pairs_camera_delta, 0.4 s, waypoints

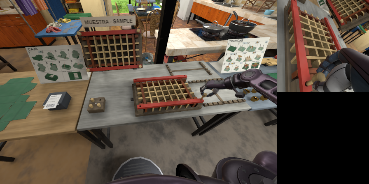R 402 14 580, 0 63 78, -80 -47 38, 15, tips 13 25 104, 20 52 105, 5 53 105, -9 36 47, -18 35 43. Base. Camera 601, 0 -65 -76

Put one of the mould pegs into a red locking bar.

position x=-1 y=+6 z=+6 grip=-14 thumb thumb_x=+0 thumb_y=+10 thumb_z=-3 index index_x=-1 index_y=-4 index_z=-1 middle middle_x=+0 middle_y=-7 middle_z=-3 ring ring_x=+0 ring_y=+0 ring_z=+0 little little_x=+0 little_y=+0 little_z=+0 | base forward=+0 left=+0 turn_left=+0.0
